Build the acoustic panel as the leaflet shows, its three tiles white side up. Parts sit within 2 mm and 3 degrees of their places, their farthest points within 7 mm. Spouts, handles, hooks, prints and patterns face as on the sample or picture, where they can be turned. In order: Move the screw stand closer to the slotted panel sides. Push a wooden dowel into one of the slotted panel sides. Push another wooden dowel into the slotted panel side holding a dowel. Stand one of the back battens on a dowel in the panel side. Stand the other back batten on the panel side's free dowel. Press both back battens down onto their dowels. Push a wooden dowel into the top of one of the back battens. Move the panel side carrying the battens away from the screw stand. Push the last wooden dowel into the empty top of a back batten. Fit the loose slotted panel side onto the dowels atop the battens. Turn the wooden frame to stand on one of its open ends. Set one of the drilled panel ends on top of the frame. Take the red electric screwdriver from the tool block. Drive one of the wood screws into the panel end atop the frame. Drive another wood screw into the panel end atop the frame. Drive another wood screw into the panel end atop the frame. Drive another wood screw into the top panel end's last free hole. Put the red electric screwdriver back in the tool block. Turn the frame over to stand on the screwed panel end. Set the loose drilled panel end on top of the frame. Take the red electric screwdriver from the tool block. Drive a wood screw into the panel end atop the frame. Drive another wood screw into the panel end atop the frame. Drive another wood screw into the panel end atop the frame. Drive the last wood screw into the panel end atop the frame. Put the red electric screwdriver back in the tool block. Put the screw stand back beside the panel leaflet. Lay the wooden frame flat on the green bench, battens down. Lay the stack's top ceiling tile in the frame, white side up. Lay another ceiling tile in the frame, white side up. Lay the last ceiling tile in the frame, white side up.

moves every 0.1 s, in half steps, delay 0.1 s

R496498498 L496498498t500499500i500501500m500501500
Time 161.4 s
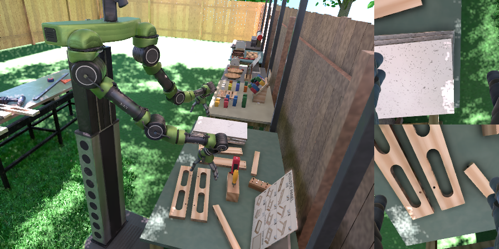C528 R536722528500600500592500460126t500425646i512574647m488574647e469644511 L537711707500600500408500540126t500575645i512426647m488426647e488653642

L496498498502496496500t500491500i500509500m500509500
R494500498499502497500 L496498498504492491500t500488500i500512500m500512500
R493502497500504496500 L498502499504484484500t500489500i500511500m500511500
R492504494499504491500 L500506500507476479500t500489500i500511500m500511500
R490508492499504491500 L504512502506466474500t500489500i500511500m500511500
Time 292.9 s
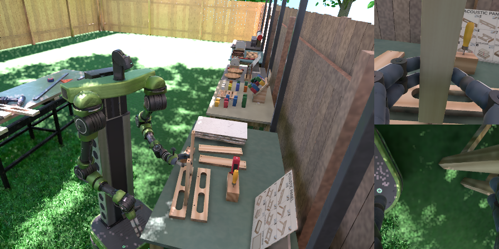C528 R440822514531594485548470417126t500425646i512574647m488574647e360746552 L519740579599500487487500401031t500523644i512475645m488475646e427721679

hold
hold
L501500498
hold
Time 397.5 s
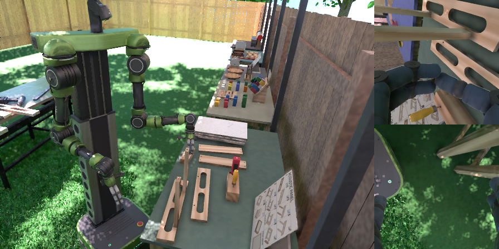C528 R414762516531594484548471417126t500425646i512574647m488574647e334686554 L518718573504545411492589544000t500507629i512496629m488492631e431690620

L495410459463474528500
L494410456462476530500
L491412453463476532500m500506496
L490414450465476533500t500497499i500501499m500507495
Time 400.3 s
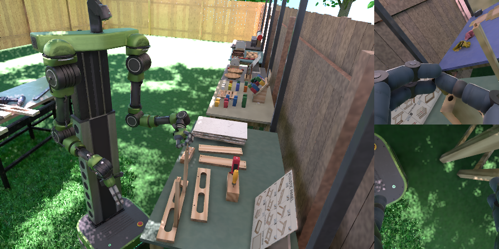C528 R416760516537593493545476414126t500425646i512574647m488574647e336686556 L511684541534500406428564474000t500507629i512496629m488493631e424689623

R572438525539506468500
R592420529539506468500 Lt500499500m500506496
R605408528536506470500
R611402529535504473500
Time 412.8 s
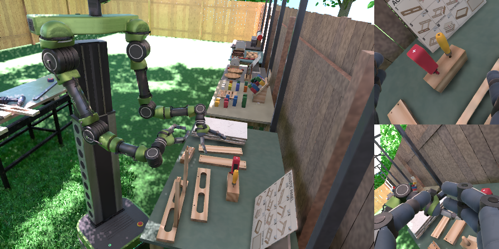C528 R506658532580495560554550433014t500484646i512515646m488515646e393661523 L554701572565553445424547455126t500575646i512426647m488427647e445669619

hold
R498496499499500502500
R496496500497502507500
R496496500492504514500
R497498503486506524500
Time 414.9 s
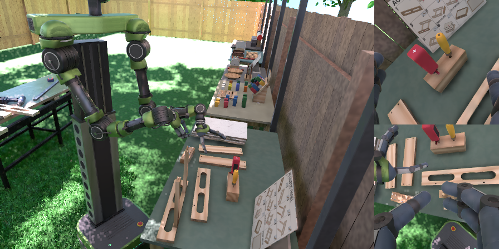C528 R508664537550583523495529404014t500484646i512515646m488515646e404657528 L554701572565553445424547455126t500575646i512426647m488427647e445669619

R504512517475510546500 L496498498
R504514517472510547500
R505516515473512545500
R505518515473512545500
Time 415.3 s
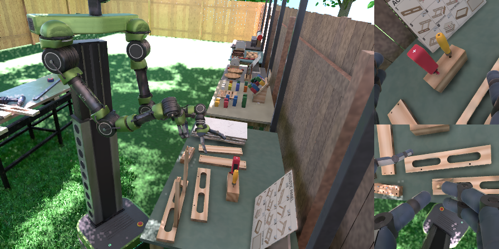C528 R509667539529595509485514402014t500484646i512515646m488515646e413651531 L554701572565553445424547455126t500575646i512426647m488427647e445669619

R505520515475512546500
R505522515475510546500
R505524515475510546500
R505530515475510544500
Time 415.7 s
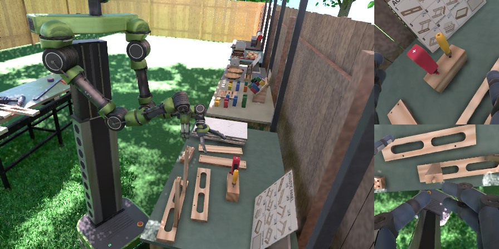C528 R510671541505600495478496403014t500484646i512515646m488515646e423643535 L554701572565553445424547455126t500575646i512426647m488427647e445669619

R504534512477510540500
R501542509481506531500
R498544506488504519500
R497534503
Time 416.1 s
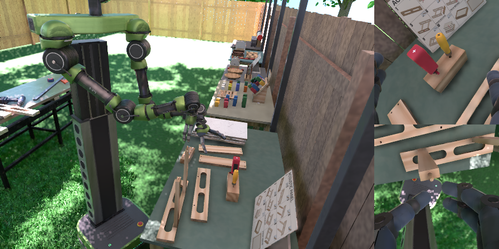C528 R511677543484597483476480405014t500484646i512515646m488515646e430635538 L554701572565553445424547455126t500575646i512426647m488427647e445669619

R496520500
hold
R496502500500500500500
hold
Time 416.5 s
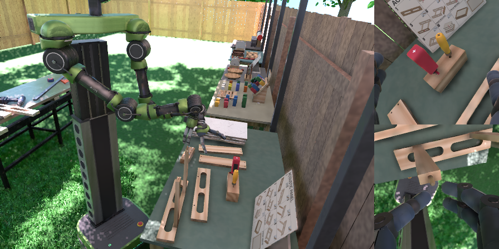C528 R510680543482597482476478405014t500484646i512515646m488515646e430635538 L554701572565553445424547455126t500575646i512426647m488427647e445669619

hold
R496500509
R495504517
R493510523
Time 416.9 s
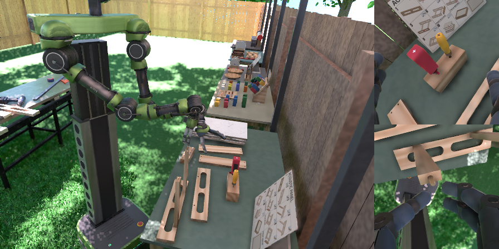C528 R510680543482597482476478405014t500484646i512515646m488515646e430635539 L554701572565553445424547455126t500575646i512426647m488427647e445669619

R493516521
R494518515
R494520508
R495518502
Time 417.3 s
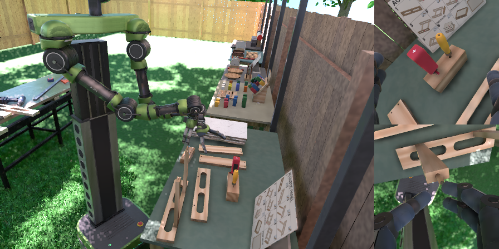C528 R510683546482597482476478405014t500484646i512515646m488515646e430636540 L554701572565553445424547455126t500575646i512426647m488427647e445669619

R496516500
R496512498
R494516498i500500501
hold
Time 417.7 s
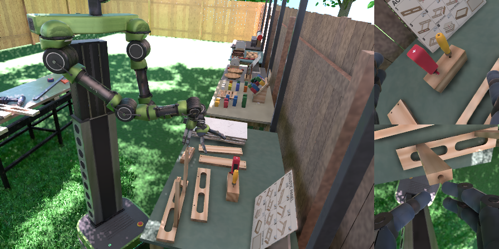C528 R510685546482597482476478406014t500484646i512515646m488515646e430636540 L554701572565553445424547455126t500575646i512426647m488427647e445669619

R494512498499500502500
hold
hold
Ri500500502
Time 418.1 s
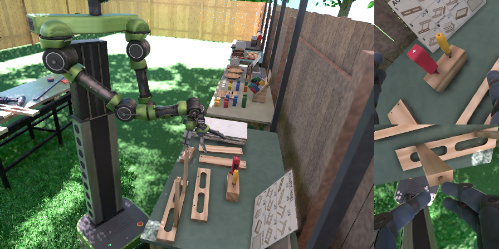C528 R510685546482596481476477406014t500484646i512515646m488515646e430636540 L554701572565553445424547455126t500575646i512426647m488427647e445669619

hold
hold
R494512498i500501502
R494518498
R493526497
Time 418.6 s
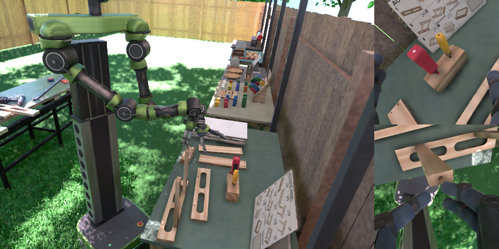C528 R510686546482596481476477406014t500484646i512514646m488515646e430636540 L554701572565553445424547455126t500575646i512426647m488427647e445669619

R493530497
R493532497
R493534497
R491536496i500502502
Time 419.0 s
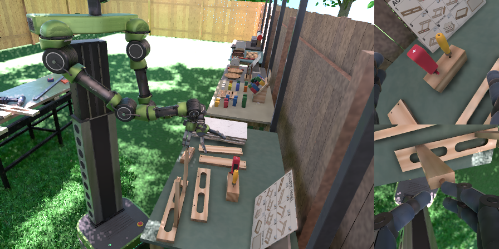C528 R510687546483596480476476406014t500484646i512514645m488515646e429636540 L553701572565553445424547455126t500575646i512426647m488427647e445669619

R491540496
hold
Ri500502504
Ri500502505
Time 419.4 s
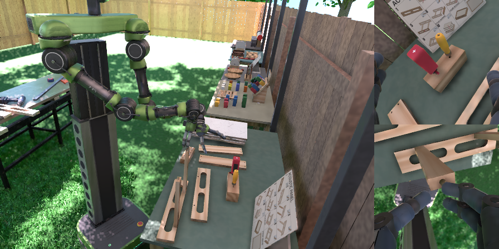C528 R510688546483596479476476406014t500484646i512515644m488515646e430636540 L553701572565553445424547455126t500575646i512426647m488427647e445669619

hold
Ri500502506
hold
Ri500502507
R488530497
R490524498
R490518498
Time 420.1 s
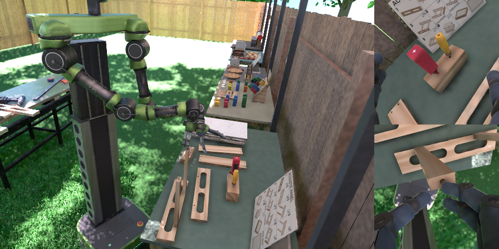C528 R510687546484596479476475406014t500484646i512515646m488515646e429636541 L553701572565553445424547455126t500575646i512426647m488427647e445669619

R492512499
R494506498
R494500498
R493488497
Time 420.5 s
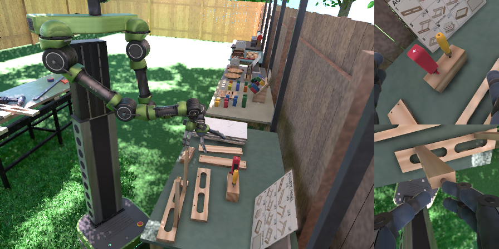C528 R510687547483596480476476406014t500484646i512515649m488515646e430636541 L554701572565553445424547455126t500575646i512426647m488427647e445669619

R492474499
R494460500i500503501
R496450500i500499497
R496460500i500498496
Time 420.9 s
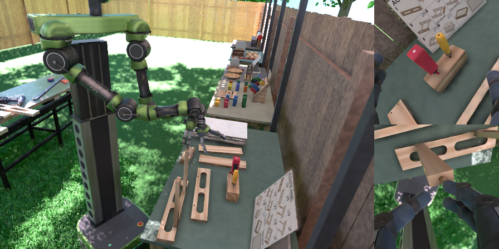C528 R510682546481596481476477406015t500484646i512516650m488515646e430636540 L554701572565553445424547455126t500575646i512426647m488427647e445669619

hold
hold
hold
hold
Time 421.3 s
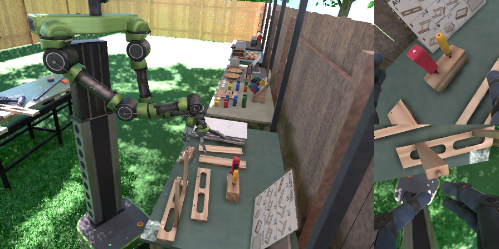C528 R510680547481596481476477406014t500484646i512514647m488515646e430635540 L554701572565553445424547455126t500575646i512426647m488427647e445669619

hold
hold
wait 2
R493500501
hold
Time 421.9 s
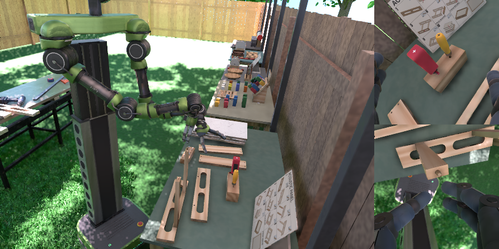C528 R510680547481596481476477406014t500484646i512515647m488515646e430635540 L554701572565553445424547455126t500575646i512426647m488427647e445669619

hold
hold
hold
B500502497
R498498499 B501506487
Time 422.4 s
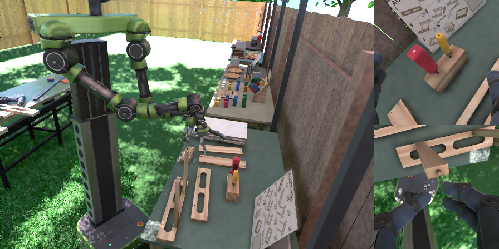C528 R509680547481596481476477406014t500484646i512515647m488515646e430635540 L554701572565553445424547455126t500575646i512426647m488427647e445669619

B503513472
B505520456
B506526443
B507530433
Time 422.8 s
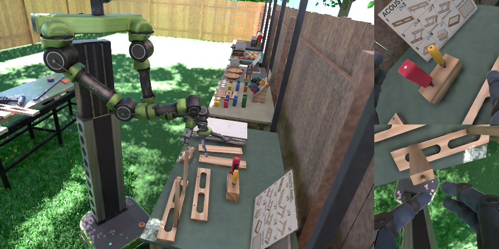C528 R509680536479596483466477409014t500484646i512515647m488515646e430635539 L556701556558553438419547464126t500575646i512426647m488427647e454669616

B508532427
B509534423
B509534423
B509533426
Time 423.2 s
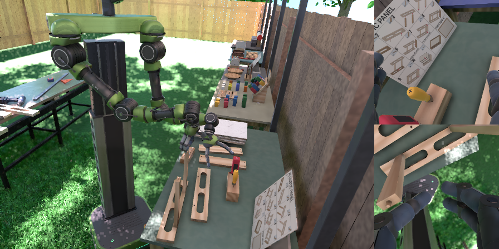C528 R507680518476596488447477418014t500484646i512515647m488515646e430635537 L557701527543553427413547482126t500575646i512426647m488427647e469669607

B508530433
B506526442
B504520454
B503514468
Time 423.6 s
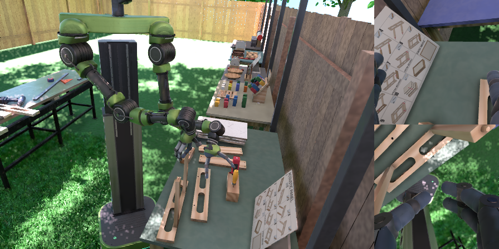C528 R502680503474596493434477428014t500484646i512515647m488515646e429635535 L553701504530553421411546497126t500575646i512426647m488427647e479669598

B502507483
hold
hold
hold
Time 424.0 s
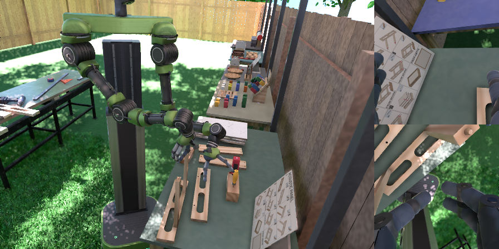C528 R500680500474596493432477430014t500484646i512515647m488515646e428636535 L551701500528553420412547500126t500575646i512426647m488427647e481669596

hold
hold
hold
hold
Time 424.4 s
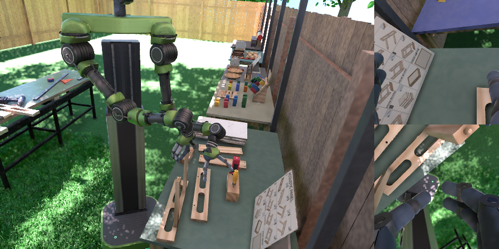C528 R501680500474596493432477430014t500484646i512515647m488515646e429635535 L551701500528553420411547500126t500575646i512426647m488427647e481669596

R495498502
hold
hold
hold
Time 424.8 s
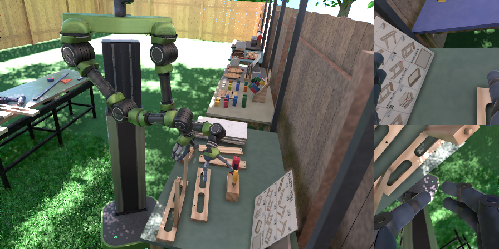C528 R500680501474596493432477430014t500484646i512515647m488515646e428635535 L551701500528553420412547500126t500575646i512426647m488427647e481669596

hold
L498504504507498503500t500498500i500502500m500501500
L500512506514494503500t500490500i500510500m500510500
L501538518523488507500t500488500i500512500m500512500
